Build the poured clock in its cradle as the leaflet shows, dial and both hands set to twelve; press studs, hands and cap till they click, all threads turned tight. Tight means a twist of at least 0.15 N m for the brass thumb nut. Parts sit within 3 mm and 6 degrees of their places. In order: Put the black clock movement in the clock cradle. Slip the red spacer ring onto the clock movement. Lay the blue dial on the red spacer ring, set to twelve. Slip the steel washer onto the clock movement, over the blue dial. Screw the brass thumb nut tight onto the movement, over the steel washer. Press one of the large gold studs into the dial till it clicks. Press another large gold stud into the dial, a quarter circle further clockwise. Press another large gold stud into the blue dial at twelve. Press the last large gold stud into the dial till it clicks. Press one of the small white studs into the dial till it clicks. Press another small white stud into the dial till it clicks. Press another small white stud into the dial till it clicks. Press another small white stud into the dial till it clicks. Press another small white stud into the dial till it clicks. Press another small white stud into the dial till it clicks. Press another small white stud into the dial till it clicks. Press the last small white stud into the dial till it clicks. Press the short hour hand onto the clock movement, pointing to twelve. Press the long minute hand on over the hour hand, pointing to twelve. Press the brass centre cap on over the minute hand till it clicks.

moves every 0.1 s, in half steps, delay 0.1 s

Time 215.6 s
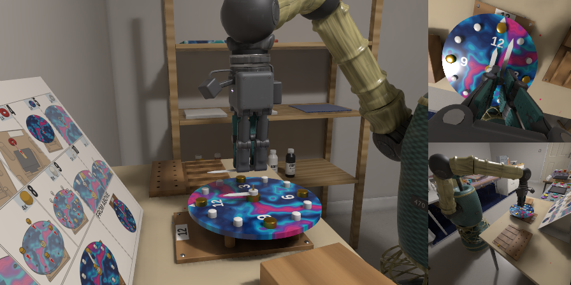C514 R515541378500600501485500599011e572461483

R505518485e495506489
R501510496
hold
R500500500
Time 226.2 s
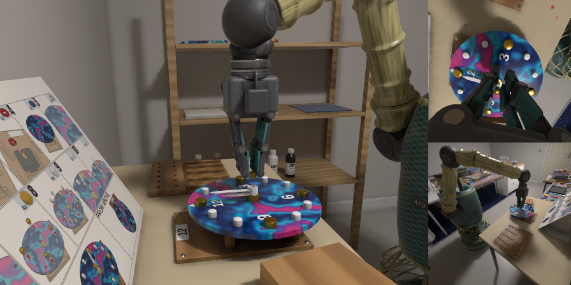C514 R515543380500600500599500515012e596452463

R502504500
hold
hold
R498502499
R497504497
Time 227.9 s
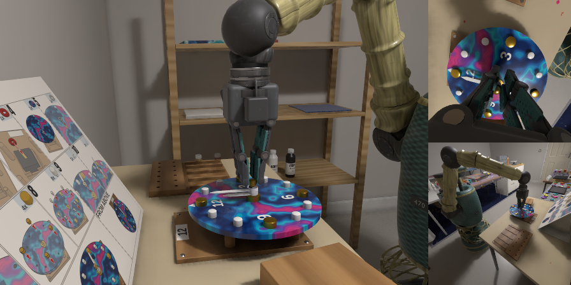C514 R515546379500600500599500515012e595452462

R504502501
R501504504
R499502504
R497500503
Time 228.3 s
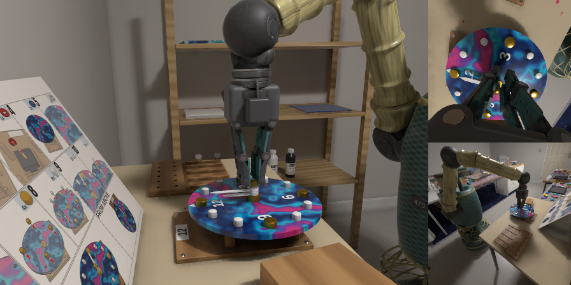C514 R515546380500600500599500515012e595452462

hold
R496498499
hold
R497500497
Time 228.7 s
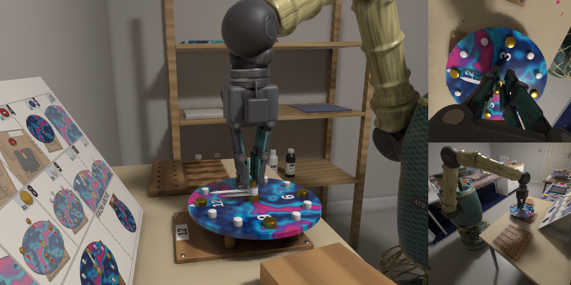C514 R515546380500600500599500515012e594452462

R500498498
hold
R500498500
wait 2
R500504500
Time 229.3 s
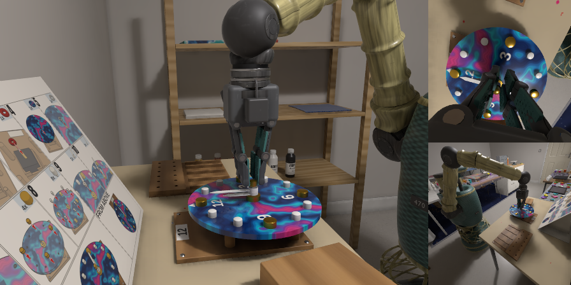C514 R515546379500600500599500515012e595452461

R500508500
R500510500
R500514500
hold
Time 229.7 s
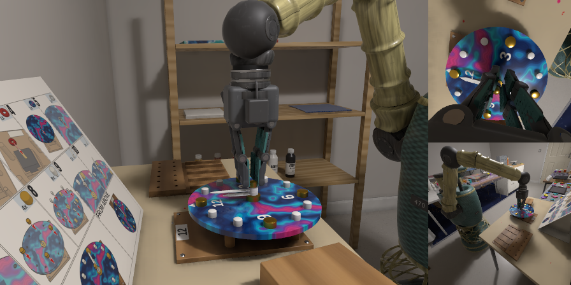C514 R515546379500600499599500515012e595452462

hold
R498504500
R498498500
R498492500
R500490500
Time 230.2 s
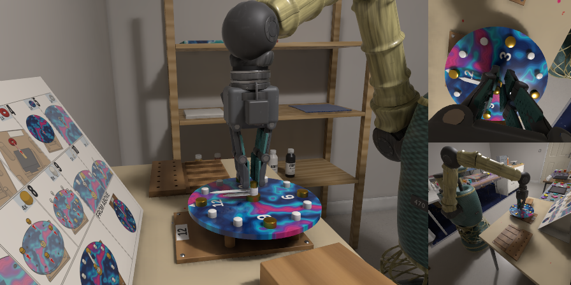C514 R515547379500600500599500515012e595452461

R500490500
hold
hold
hold
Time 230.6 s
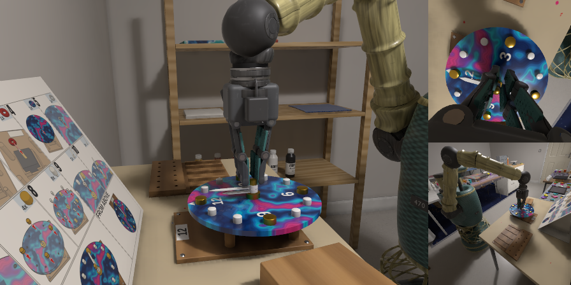C514 R515546380500600500599500515012e595452461

R500504500
R500508500500500500510
R500506500
R500502500
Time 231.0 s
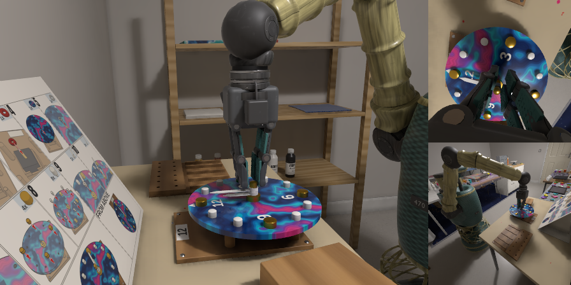C514 R515547379500600500599500515022e595452461

hold
R502500500
R502490500
R502476500500500500538e502496510
R506452501e511490514
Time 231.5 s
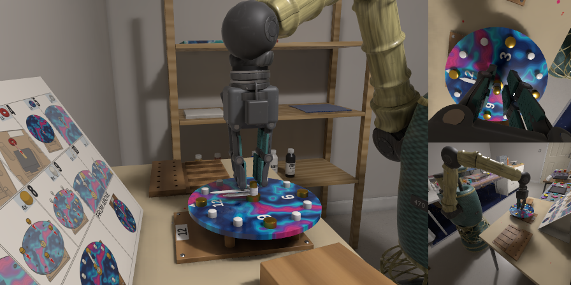C514 R515546379500600500599500515023e595452461

R515432503e522484515
R530420503e535478518
R538418505e542476521
R545424508e544476522
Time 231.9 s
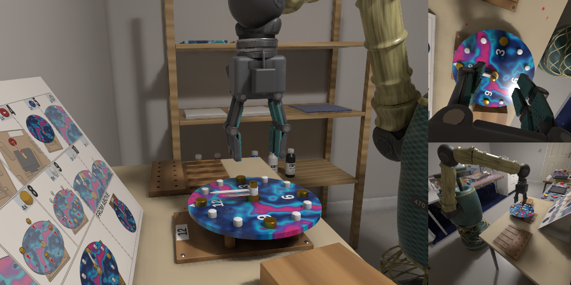C514 R519533380500600500599500515061e600449464

R549432507e544478521
R545448506e539482518
R536460504e530486514
R523474503e520490508
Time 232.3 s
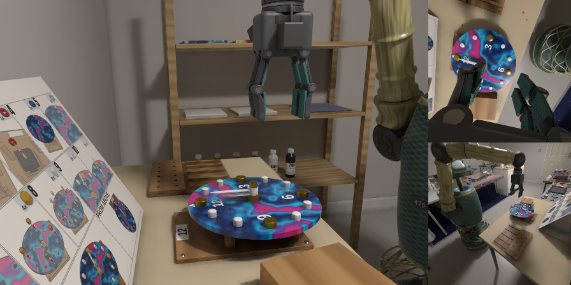C514 R529518382500600500599500515061e609444469

R515486503e512494506
R508494500e505498503
Re500500502
hold
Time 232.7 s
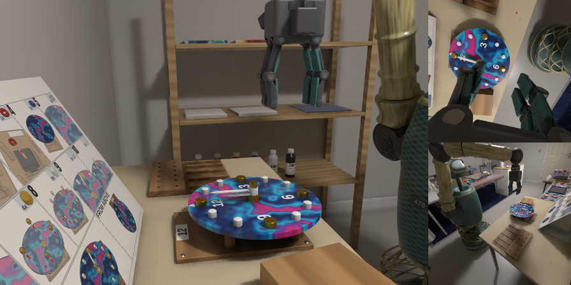C514 R532514382500600500599500515061e612443470

hold
hold
hold
hold
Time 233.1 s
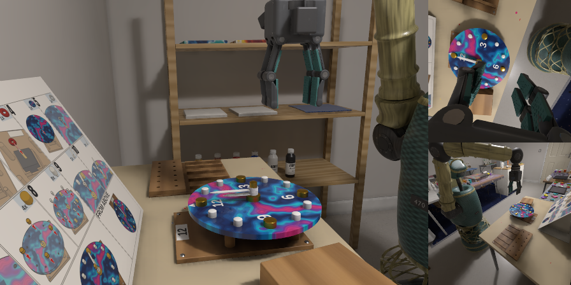C514 R532514382500600500599500515061e612443470

hold
hold
hold
hold
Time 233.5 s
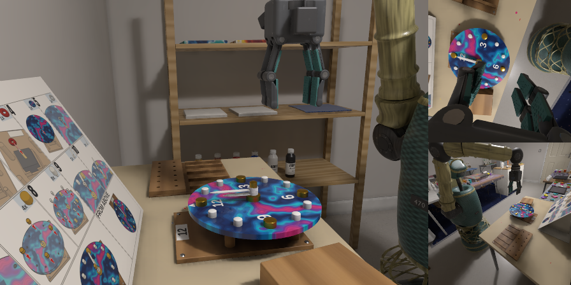C514 R532514382500600500599500515061e612443470

done
